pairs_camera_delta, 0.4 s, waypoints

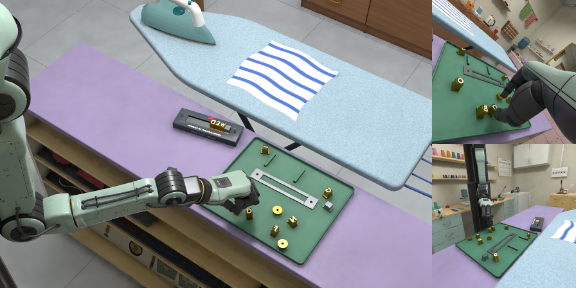R 76 157 1622, 38 57 73, 84 -53 -3, 15, tips 19 32 149, 20 80 150, 8 52 89, -13 48 79. Camera 1408, -1 -65 -76

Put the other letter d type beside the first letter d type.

position x=-4 y=+1 z=+0 rotation rx=+9.3 ry=+13.9 rz=+18.5 thumb thumb_x=+0 thumb_y=+0 thumb_z=+0 index index_x=+0 index_y=+0 index_z=+0 middle middle_x=+0 middle_y=+0 middle_z=+0 ring ring_x=+0 ring_y=+0 ring_z=-1
